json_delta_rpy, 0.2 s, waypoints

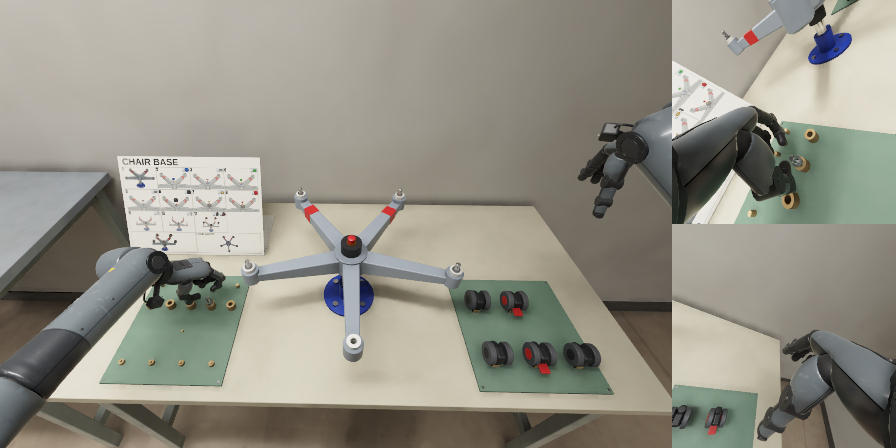R 499 -579 371, 0 -1 -100, 82 -57 0, 96, tips 17 -13 122, 29 106 123, 6 107 125, -18 107 121. L 628 238 58, 1 0 -100, -62 79 0, 11, tips 17 -27 108, 26 -66 109, 6 -44 75, -13 -40 67. Base. Head -10 43. Camera 132 -14 717, 72 -13 -68, -17 -98 0

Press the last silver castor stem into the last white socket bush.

{"left": {"position": {"x": -1.0, "y": -0.9, "z": -4.1}, "grip": 0.12, "thumb": {"thumb_x": 0.2, "thumb_y": 0.5, "thumb_z": 0.4}, "index": {"index_x": 0.3, "index_y": 0.4, "index_z": 0.3}, "middle": {"middle_x": 0.0, "middle_y": -0.1, "middle_z": -0.6}, "ring": {"ring_x": 0.0, "ring_y": 0.0, "ring_z": 0.1}}}
